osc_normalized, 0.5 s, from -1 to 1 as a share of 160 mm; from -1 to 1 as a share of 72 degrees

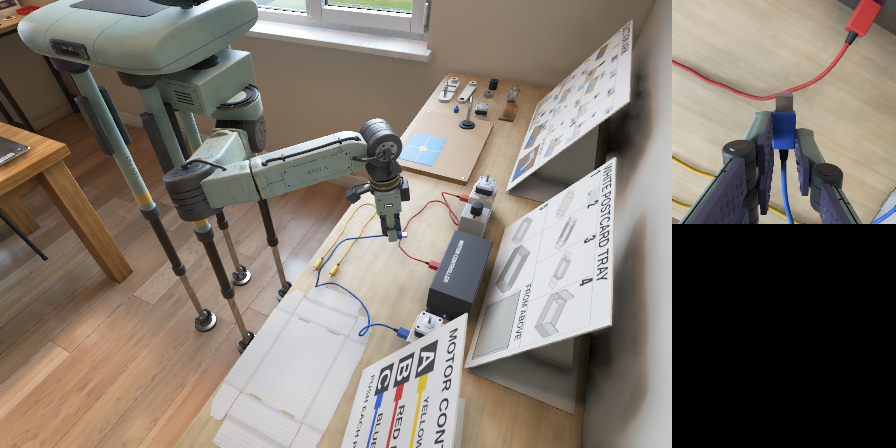R 692 -83 88, 12 7 -99, 46 -89 -1, 15. Base. Camera 907 -707 750, -36 62 -69, 89 46 -5

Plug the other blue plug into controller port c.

[0.295, -0.374, -0.125, -0.002, 0.002, -0.278, 1.00, 0.000, 0.000, 0.000]
